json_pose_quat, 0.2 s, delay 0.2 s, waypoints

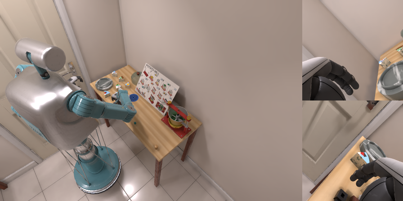R 424 -28 56, 1 3 -100, 29 96 3, 88, tips 15 -5 124, 24 98 125, 6 98 125. L 361 329 160, 48 7 -88, -87 -13 -48, 41, tips 15 -19 125, 24 -75 125, 7 -75 126. Base. Camera -248 -805 1211, 56 35 -75, 53 -85 0
{"right": {"position": [0.424, -0.028, 0.056], "rotation": [0.000, 0.149, 0.989, 0.015], "gripper": 0.088, "thumb": [0.015, -0.005, 0.124], "index": [0.024, 0.098, 0.125], "middle": [0.006, 0.098, 0.125]}, "left": {"position": [0.361, 0.329, 0.160], "rotation": [0.188, -0.735, 0.631, -0.162], "gripper": 0.041, "thumb": [0.015, -0.019, 0.125], "index": [0.024, -0.075, 0.125], "middle": [0.007, -0.075, 0.126]}, "base": [0.000, 0.000, 0.000]}

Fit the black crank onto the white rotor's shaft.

{"right": {"position": [0.425, -0.028, 0.030], "gripper": 0.087, "thumb": [0.015, -0.004, 0.124]}, "left": {"position": [0.362, 0.329, 0.160], "index": [0.023, -0.074, 0.125]}, "base": [0.000, -0.001, 0.000]}
